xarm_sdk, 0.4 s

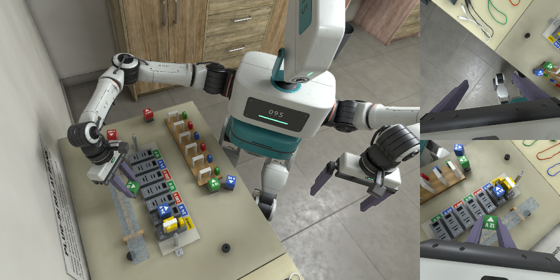R 480 -371 118, 0 41 -91, 100 1 0, 34. L 382 220 280, 0 0 -100, 0 -100 0, 128. Base. Camera 826 -85 952, -60 -10 -80, -30 95 10
right.set_servo_cartesian([479.9, -371.4, 118.1, 179.9, -24.0, 90.6])
right.set_gripper_position(225)
left.set_servo_cartesian([382.0, 219.6, 280.1, 180.0, 0.0, 0.1])
left.set_gripper_position(850)
base.move(0.0, 0.0, 0.0)

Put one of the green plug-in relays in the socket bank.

right.set_servo_cartesian([429.2, -332.1, 101.2, 180.1, -24.0, 130.2])
right.set_gripper_position(159)
left.set_servo_cartesian([381.9, 219.6, 280.1, 179.9, 0.0, 0.1])
